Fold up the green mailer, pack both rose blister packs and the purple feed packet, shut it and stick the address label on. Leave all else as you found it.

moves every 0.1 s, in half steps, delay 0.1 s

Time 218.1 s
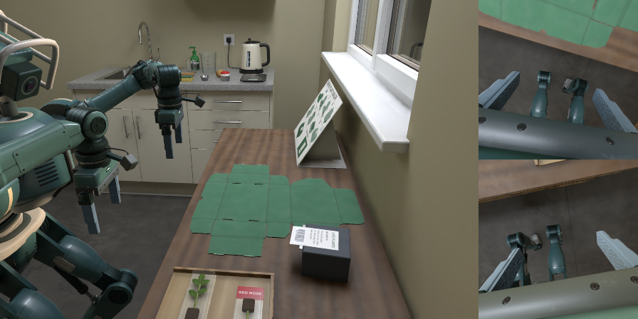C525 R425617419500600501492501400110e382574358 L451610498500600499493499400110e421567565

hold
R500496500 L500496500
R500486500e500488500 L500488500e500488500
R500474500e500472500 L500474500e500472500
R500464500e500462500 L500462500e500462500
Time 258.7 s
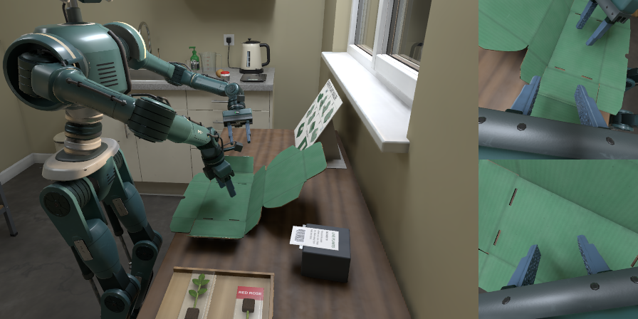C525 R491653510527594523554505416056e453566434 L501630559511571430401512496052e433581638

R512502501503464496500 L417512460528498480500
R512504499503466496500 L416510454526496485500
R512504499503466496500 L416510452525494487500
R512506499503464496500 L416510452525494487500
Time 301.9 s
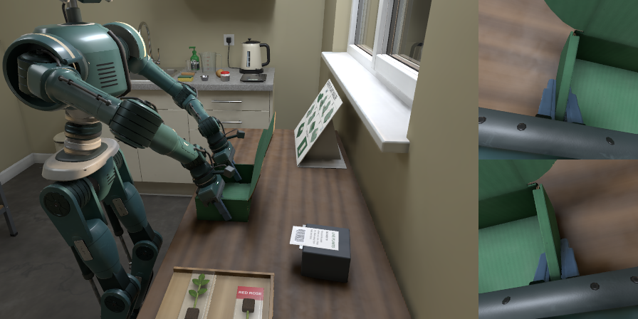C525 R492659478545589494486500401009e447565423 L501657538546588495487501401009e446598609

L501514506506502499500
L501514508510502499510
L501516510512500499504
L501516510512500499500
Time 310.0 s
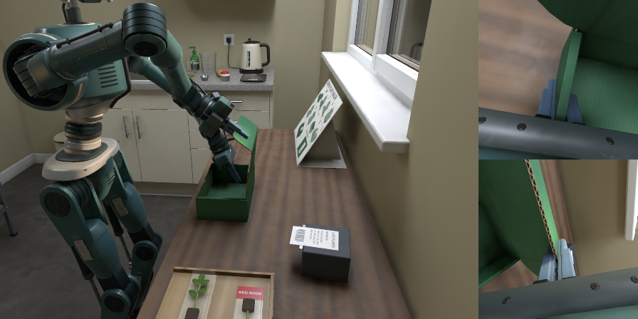C525 R506601494584554489553416492002e455527441 L501659538545589494486500401009e446599609

R500510500493500463500e516584502
R500512498494502465500e514578512
R500512498494502465500e512564519
R500512498494502465500e508572515
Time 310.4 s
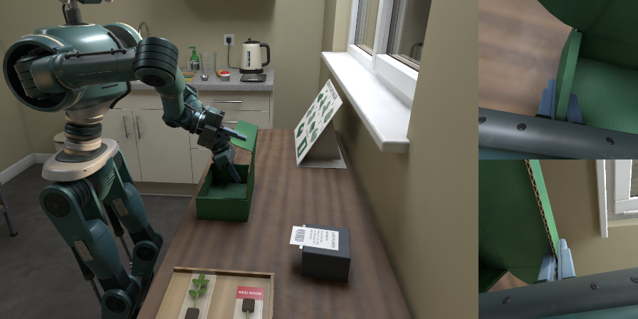C525 R505603494595527487527404496002e458542443 L501659538545589494487500401009e446598609

R500512498493502463500e501582508 Le498504504
R502512498493502463500e494588503
R504512498494502466500e490578501
R502512498494502465500e486580502
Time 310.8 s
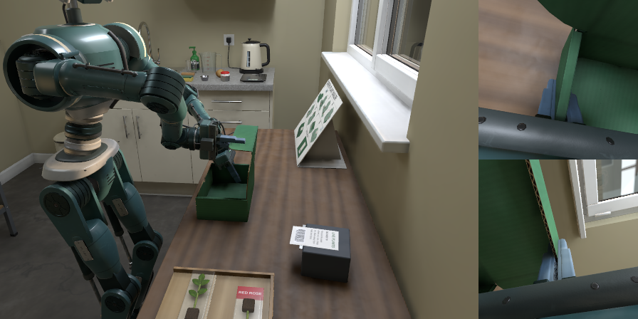C525 R505605494599499487499400500002e458559444 L501659538545589494487500401009e447598609

R502512498494502465500e482578500
R504512498494502465500e480572504
R504514498494502465500e477570507
R504514498494502465500e475566509
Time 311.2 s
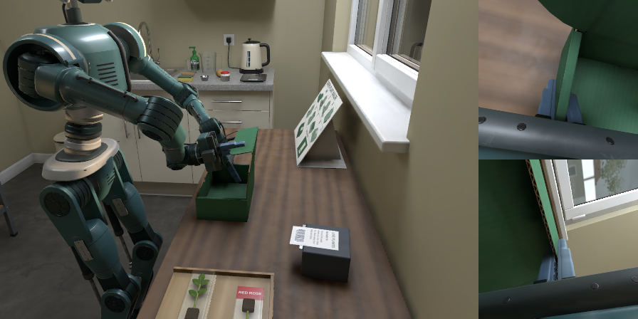C525 R505607494595471487471404503002e453575445 L501659538545589494487500401009e447598609

R504512498495502474500e481548508
R502508498496502486522e486530502
R502506498498502504500e488516485
R500502498500502518500e488506471
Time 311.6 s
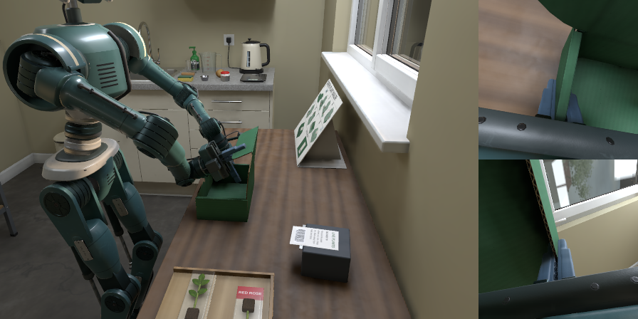C525 R505608494588454488454411506003e451582446 L500659538545589494487500401009e447598609

R500498498503502524500e488502465
R498496500503502526529e485504463
R494494501503502528500e483504464
R490492501504500530500e483502464
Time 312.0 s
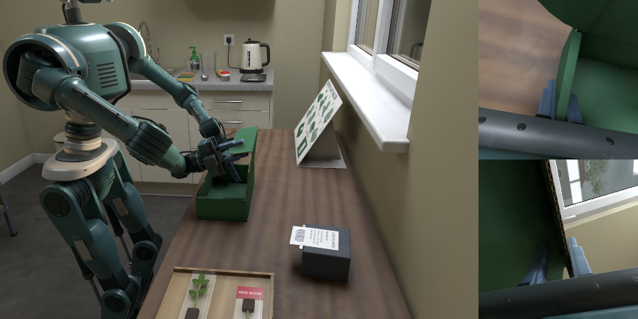C525 R505607494594469486469405504033e448583439 L500659538545589494486500401009e447598609

R488492501504500532500e488496469
R488492501504500532500e495488476
R488492503504500530500e500484480
R486494502503500528500e500486484
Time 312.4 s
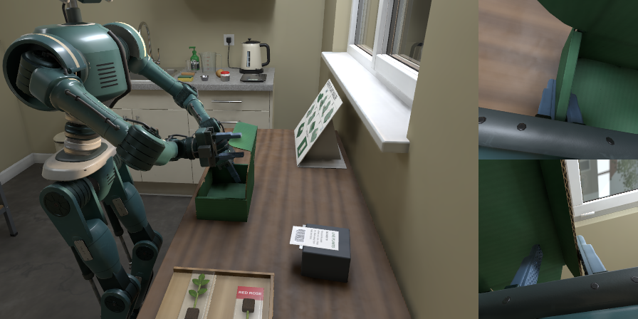C525 R502606494599495486495400501050e445581431 L500658538545589493486500401009e446598610

R490496501502500518500
hold
hold
R502500500500500500500
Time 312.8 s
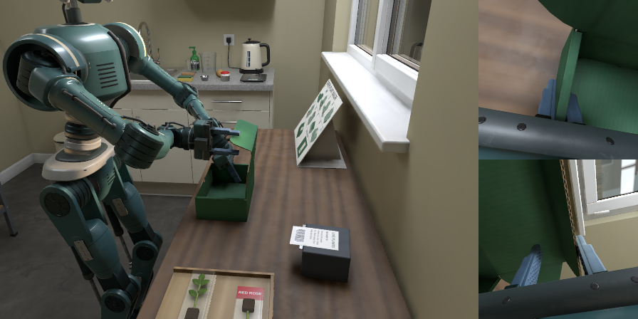C525 R500605495599506486506400499050e445580430 L500658538545589493486500401009e446598610

hold
R498498500500500502509
R488488501502500516500
R478476503504500530511
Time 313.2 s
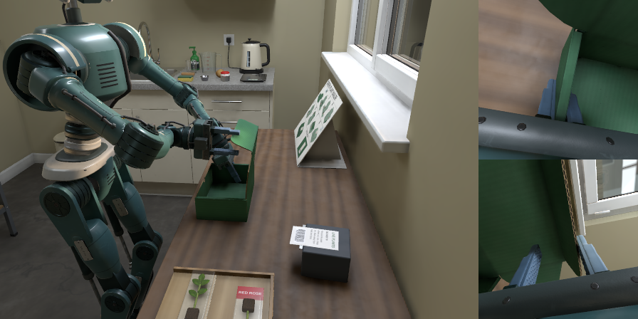C525 R500605495599508486508400499057e445580430 L500658538545589493486500401009e446598610

R473474495504500536500
R477480481504500536500 L502504500500500496515
R490492453504500536500 L500498498
R503504425504500536500e460460422 L499492494
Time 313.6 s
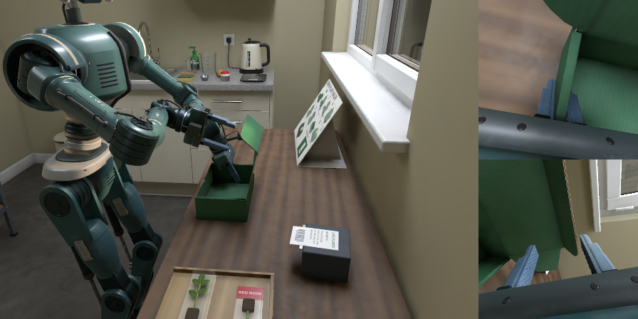C525 R495600492593534487534406496064e444575425 L500658538545589493486500401015e446598610

R508512404504500536500e444452408 L499488492
R509516396506500534500e433450411 L497478490500500498500
R510518398506500534500 L482450500500500500500
R511516396504500534500 L469422512500500502530
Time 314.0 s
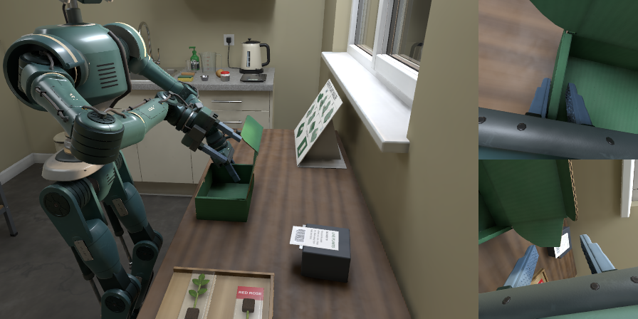C525 R496602471581558488557418492064e433566407 L499655536546589493486500401024e447598609

R509516394504500534500 L464410520500506502500
R509516396504500534500 L471412524502512500500
R509516396504500534500 L486426532503520496500
R509516396504500534500 L498444536503528490500e491450558
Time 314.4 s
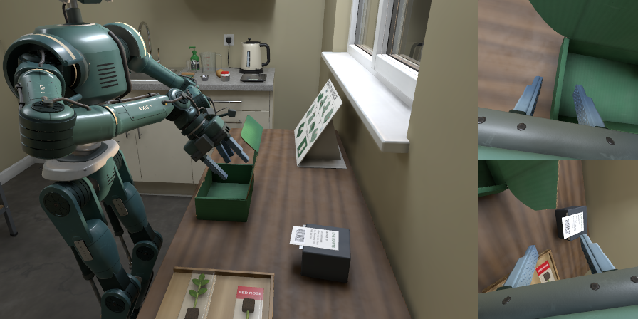C525 R499606448563577491576436490064e418558395 L492635541546588491479501402052e447593616

R508516398504500534500 L506456535503532488500
R507516394504500536500 L508462535503534488500
R507514396502498534500 L510464533503534488500
R507514394502498534500 L512464533501534488500
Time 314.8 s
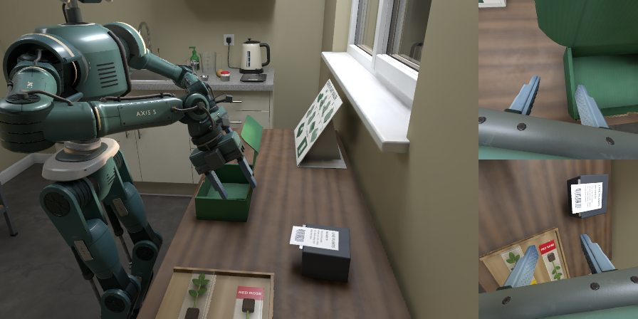C525 R500609425541591494590458488064e412553392 L494626549550584481457505410054e444583629

R507514396504500534500 L516464530499534490500
R509514394504500536500 L519460526499534490500
R507516394502500534500e553494524 L526458519495534495500
R506526401502500532500 L531458510494534501500
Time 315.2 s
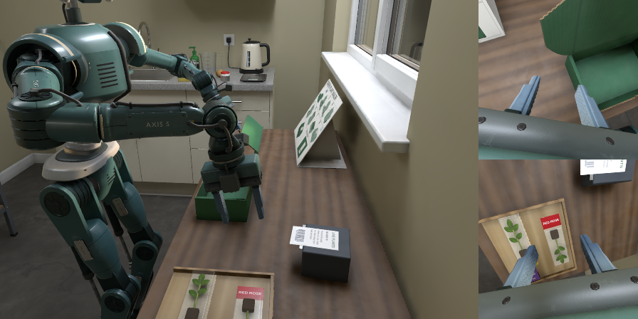C525 R502612403517599498598483488064e416553394 L497617555550580467436509424054e438572639

R505550423501500524500 L541456503491534507500
R502574449500500516500 L547456492488532514500
R501556472499500508500 L551454486486530516500
L550454480486528518500
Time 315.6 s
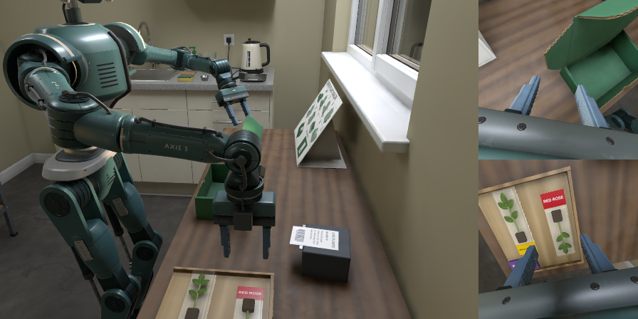C525 R503624388500600501599500488064e429557401 L508606554533579448418497443054e441566639

R500502498498500500500 L550454480486528518500
L546456482488526518500
L529472488493516511500
L509492495
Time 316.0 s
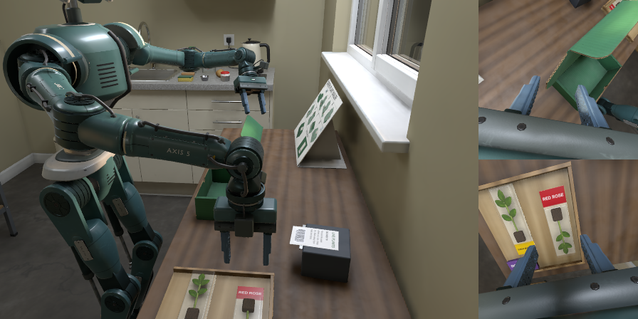C525 R503624388500600500599500488064e429557402 L517597550514577438410483459054e451566630

L500500500
hold
L500502500500500500500
R500510500e500508500 L500512500e498508502
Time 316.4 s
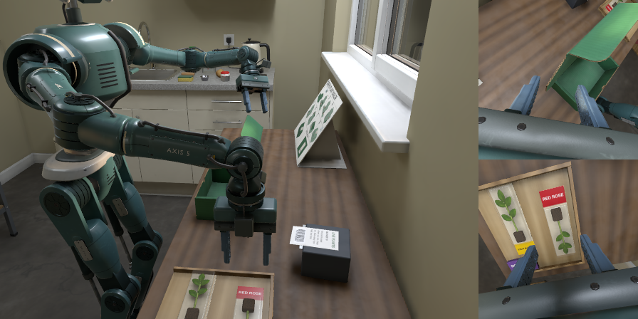C525 R503624388500600500599500488064e429557402 L517597550514577438410483459054e452566630

R500526500e500524500 L500526500e500524502
R500542500e502540500 L500542502e500542502
R500550500e500548502 L500550500e498550500
R500552500e502546504 L500552500e498546500
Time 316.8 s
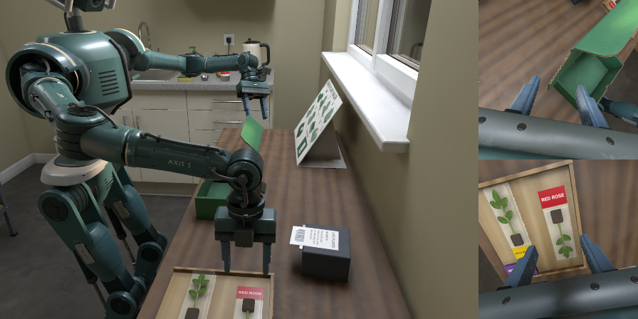C525 R503631388500600500599500488064e429562402 L517604550514577438410483459054e452571630

R500546500e502540502 L500544500e498538500
R502534502e500536500 L500536500e500534502
R500520502e498530498 L500522500e502530502
L500506500
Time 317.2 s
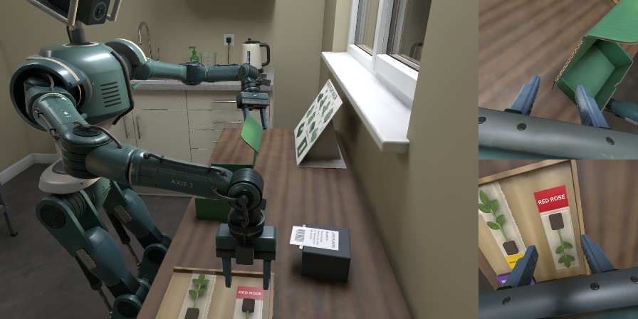C525 R503640388500600500599500488064e429571402 L517613550514577438410483459054e451580630

hold
hold
hold
hold
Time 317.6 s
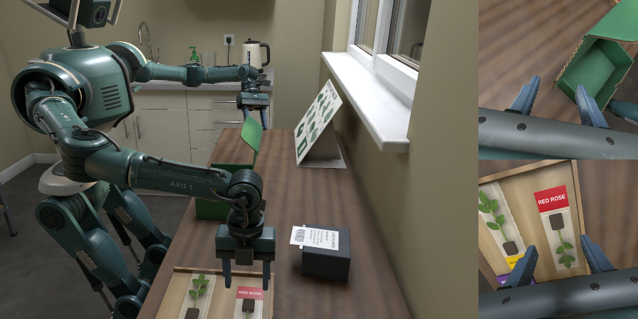C525 R503640388500600500599500488064e429573402 L517613550514577438410483459054e452582630

R502538498
R503572496500502502500
R504574498
R502552500
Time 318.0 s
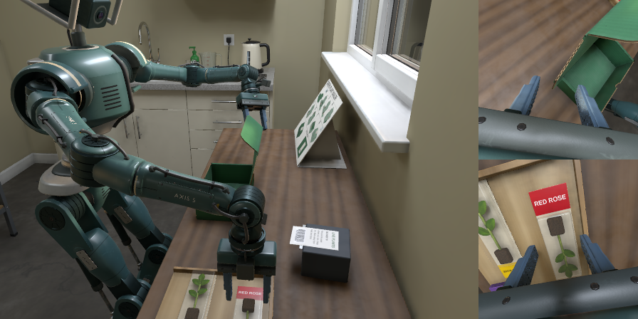C525 R503650387499600500599501487064e431577404 L517613550514577438410483459054e452582630

R498536500
R498528500
R498518500
hold
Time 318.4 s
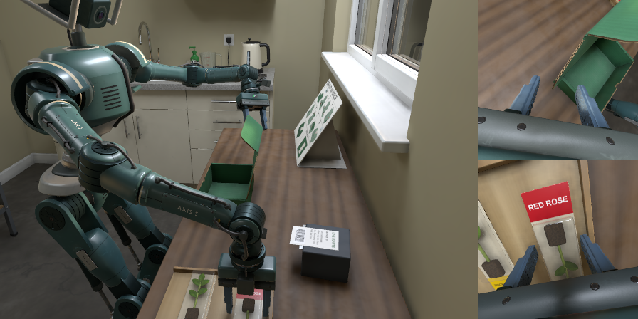C525 R503658388499600500599501487064e433581407 L517613550514577438410483459054e452582630

hold
R500498498500500500494
hold
hold
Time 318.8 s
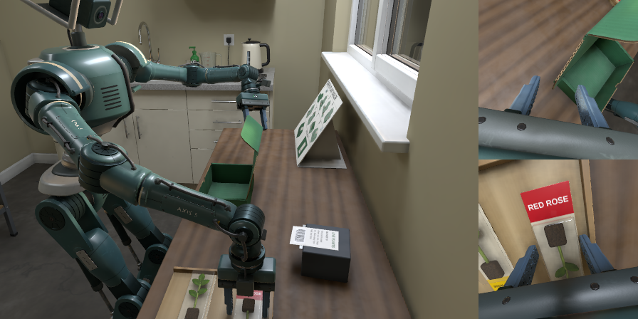C525 R503658387499600500599501487058e433581407 L517613550514577438410483459054e452582630

R500500500500500500494
hold
R500500500500500500494
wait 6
R500462500
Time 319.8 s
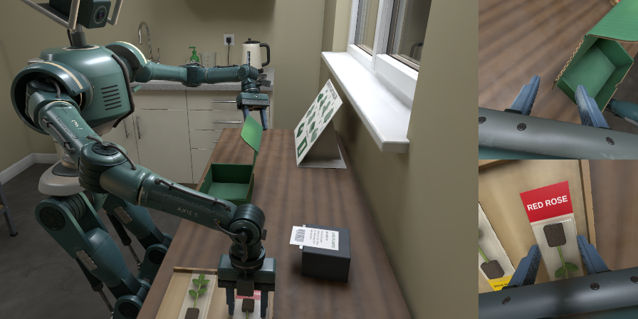C525 R503658387499600500599501487055e433581407 L517613550514577438410483459054e451582630

R500424502
R497410510e474452471
R493418525
R486434550
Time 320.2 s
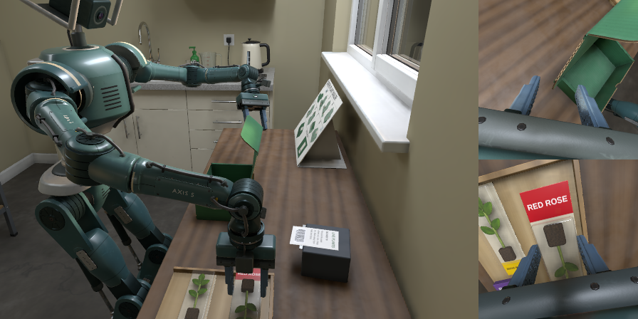C525 R502641390500600500599500487055e428573401 L517613550514577438410483459054e452582630

R479450577
R475470596
R474490602
R472500604e491496495
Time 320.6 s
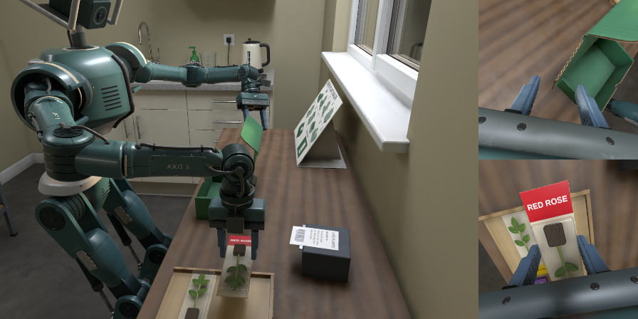C525 R497633409500600499599500487055e423570397 L517613550514577438410483459054e452582630

R471500606502502500500e498496498
R473500606e509500505
R473500606e513504508
R472500604e518504512
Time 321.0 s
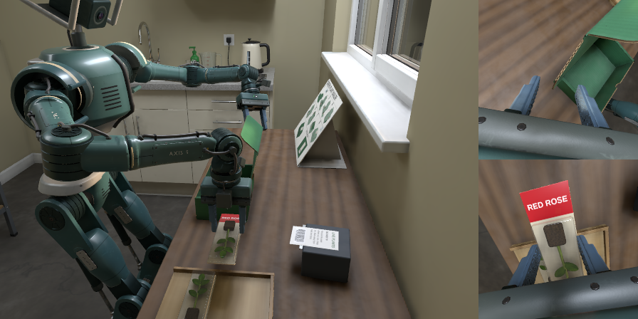C525 R491633431500600499599500486055e424570398 L517613550514577438410483459054e452582630

R472500604e528502519
R473500606
R475498606
R478498603
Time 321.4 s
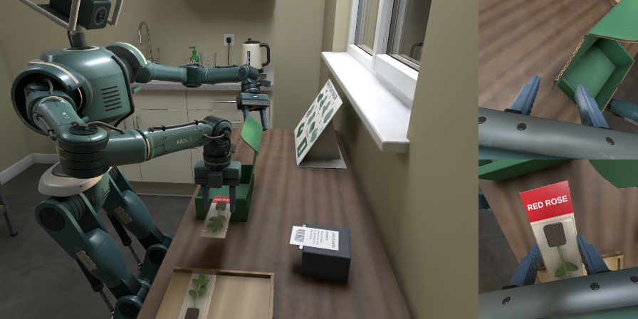C525 R486633452500600499599500486055e429570401 L517613550514577438410483459054e452582630

R481500605
R487500606
R495500605
R503500604e555502568
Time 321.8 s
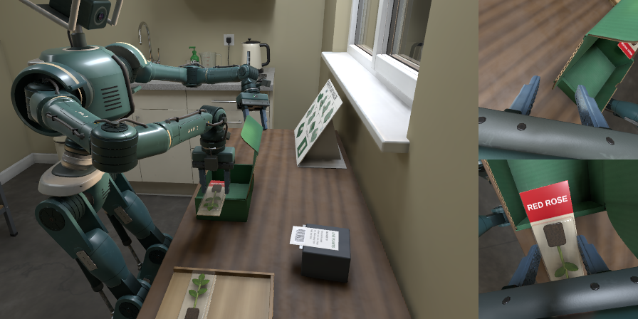C525 R482633475500600499599500486055e439573410 L517613550514577438410483459054e452582630

R507500608e556498580
R511500607
R515502605502500500500
R516512599
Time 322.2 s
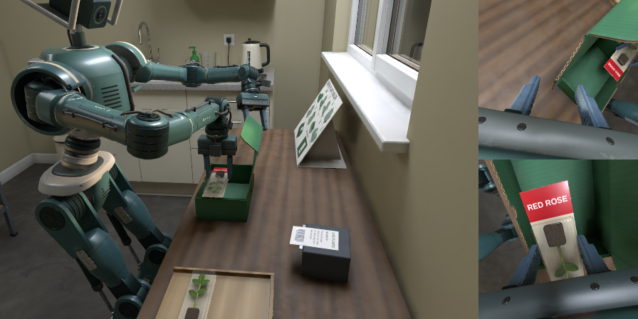C525 R485633501499600499599501486055e454574432 L517613550514577438410483459054e452582630

R513530587
R507558558
R503578524
R500588504
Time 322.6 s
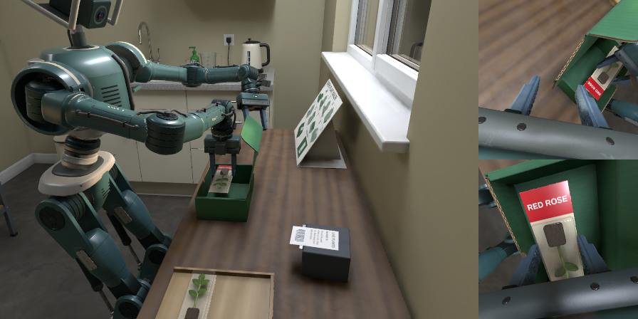C525 R487642514499600500599501486055e457578444 L517613550514577438410483459054e452582630

R500586500e493536511
R500564498
R500538498500500500510
R498518498500500500508
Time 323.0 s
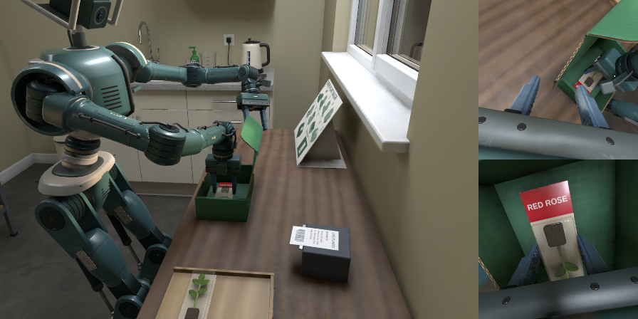C525 R487658514499600500599501486055e456586447 L517613550514577438410483459054e452582630

hold
R500500500
hold
hold
R500456500
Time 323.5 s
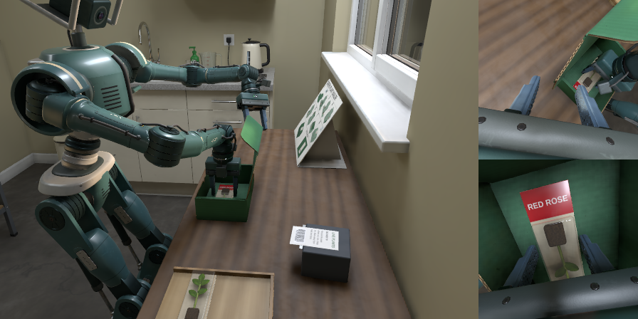C525 R487659514499600500599501486063e455587447 L517613550514577438410483459054e452582630

R500412500
R501394494
R500402482
R496426450e494456450
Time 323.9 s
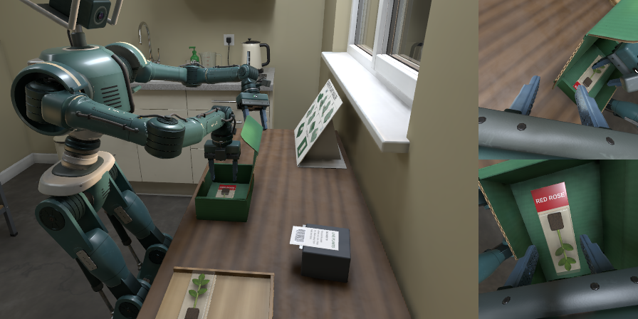C525 R486642513500600500599500486063e457581444 L517613550514577438410483459054e452582630

R492454418
R490480402
R489492397
R491498396
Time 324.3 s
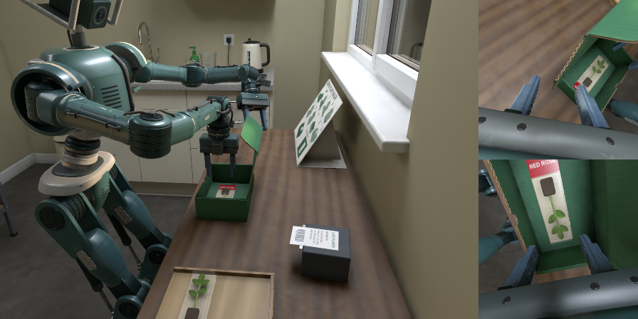C525 R485633492500600500599500486063e450574425 L517613550514577438410483459054e452582630

R491498396
R489498395e445484426
R489498395
R491496396
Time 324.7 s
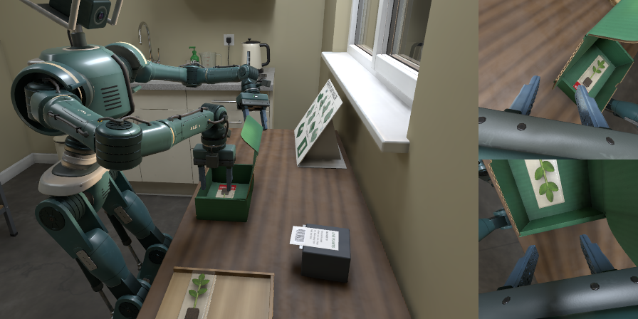C525 R483632472500600500599500486063e441572412 L517613550514577438410483459054e452582630

R491496396
R489496395
R489498395
R491498396
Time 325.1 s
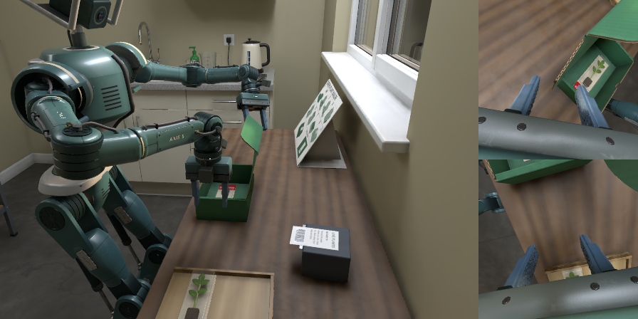C525 R480631449499600500599501486063e427570399 L517613550514577438410483459054e452582630

R491496396498498500500
R491496396
R491498394e447486476
R491498394
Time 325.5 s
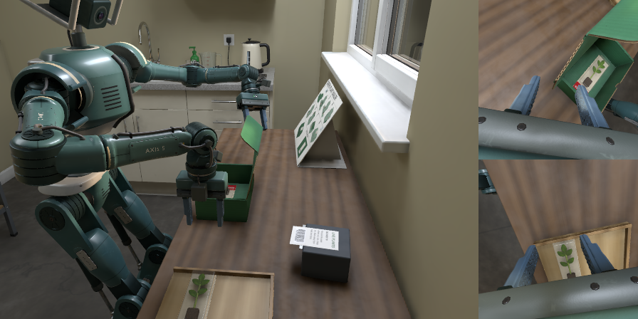C525 R478631427499600500599501487063e413569392 L517613550514577438410483459054e452582630

R491496394
R489500397
R490510400
R492542420
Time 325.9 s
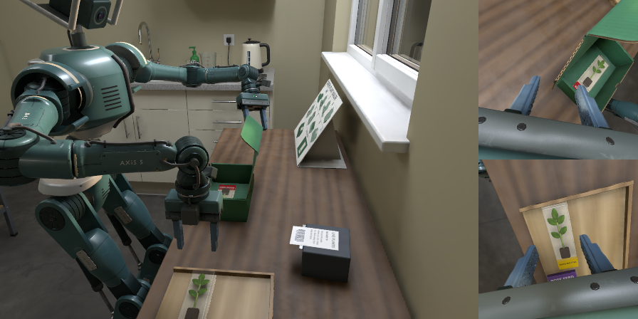C525 R476631401499600500599501487063e402567388 L517613550514577438410483459054e452582630

R495566446
R497548472
R499518492
hold
